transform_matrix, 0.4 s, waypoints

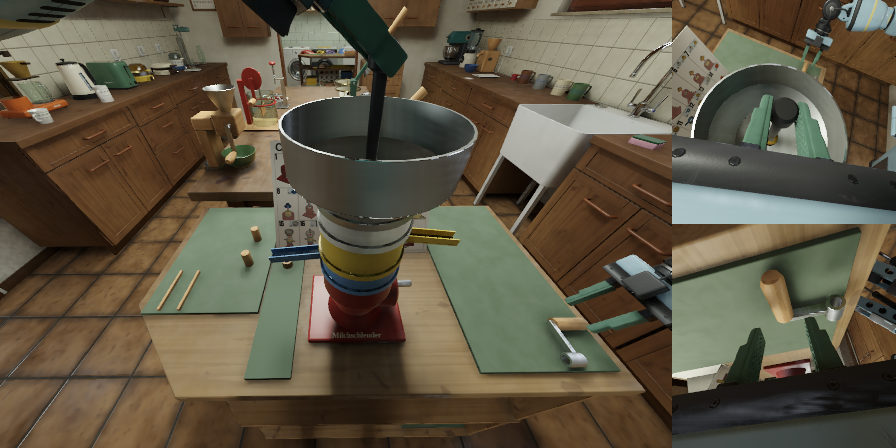R 415 -484 867, 0 56 -83, -100 0 0, 44. L 466 -44 1265, 14 -77 -62, -98 -19 1, 25. Base. Head 0 42. Camera 208 0 1287, 74 0 -67, 0 -100 0
right matrix: 0.001 -1.000 -0.001 0.415 -0.827 -0.001 0.563 -0.484 -0.563 0.000 -0.827 0.867; gripper: 0.044
left matrix: 0.122 -0.983 0.140 0.466 -0.611 -0.186 -0.770 -0.044 0.782 0.008 -0.623 1.265; gripper: 0.025
base: 0.000 0.000 0.000
head: -0.001 0.732

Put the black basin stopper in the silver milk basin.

right matrix: 0.005 -1.000 -0.001 0.415 -0.828 -0.004 0.560 -0.484 -0.560 -0.001 -0.828 0.867
left matrix: 0.123 -0.983 0.137 0.466 -0.605 -0.184 -0.775 -0.043 0.787 0.012 -0.617 1.248; gripper: 0.017
base: -0.001 0.000 0.000
